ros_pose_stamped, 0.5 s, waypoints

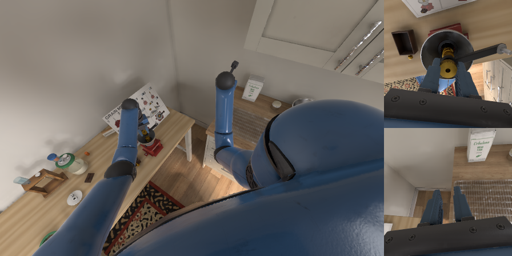R 564 -538 414, 49 -59 -64, -76 -65 0, 23. L 654 -25 209, 0 0 -100, 7 -100 0, 29. Base. Camera 110 -64 893, 51 -28 -82, -49 -87 -1
right_pose: {position: {x: 0.5643, y: -0.5381, z: 0.4143}, orientation: {x: 0.822, y: -0.380, z: 0.383, w: 0.179}}
right_gripper: {position: 0.0233}
left_pose: {position: {x: 0.6536, y: -0.0247, z: 0.2088}, orientation: {x: -0.999, y: -0.033, z: 0.000, w: 0.001}}
left_gripper: {position: 0.0295}
base: {forward: 0.0000, left: 0.0000, turn_left: 0.000}

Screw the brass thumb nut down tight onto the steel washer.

right_pose: {position: {x: 0.5644, y: -0.5377, z: 0.4143}, orientation: {x: 0.822, y: -0.380, z: 0.383, w: 0.179}}
left_pose: {position: {x: 0.6536, y: -0.0242, z: 0.2085}, orientation: {x: -0.998, y: 0.056, z: 0.001, w: 0.002}}
left_gripper: {position: 0.0445}
base: {forward: -0.0002, left: 0.0000, turn_left: 0.000}
